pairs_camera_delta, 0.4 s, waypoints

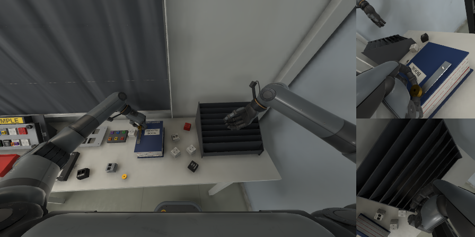R 249 10 600, -87 34 36, 50 54 68, 13, tips 17 32 123, 25 62 125, 6 61 125, -14 62 121. L -235 60 753, 1 64 77, -98 -13 12, 9, tips 16 -27 108, 25 -62 109, 6 -44 66, -13 -41 58. Base. Head 0 50. Camera 721, 0 -64 -77

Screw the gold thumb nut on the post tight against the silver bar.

R: position x=+0 y=+1 z=-2 rotation rx=+0.2 ry=+0.0 rz=+0.0 grip=+1 thumb thumb_x=+0 thumb_y=+0 thumb_z=+0 index index_x=+0 index_y=+0 index_z=+0 middle middle_x=+0 middle_y=+0 middle_z=+0 ring ring_x=+0 ring_y=+0 ring_z=+0 | L: position x=-4 y=+0 z=+0 rotation rx=-0.4 ry=-24.0 rz=-28.2 grip=+6 thumb thumb_x=-1 thumb_y=+4 thumb_z=+0 index index_x=+0 index_y=-4 index_z=-1 middle middle_x=+0 middle_y=+0 middle_z=+1 ring ring_x=+0 ring_y=+0 ring_z=+1 | base forward=+0 left=+0 turn_left=+0.0
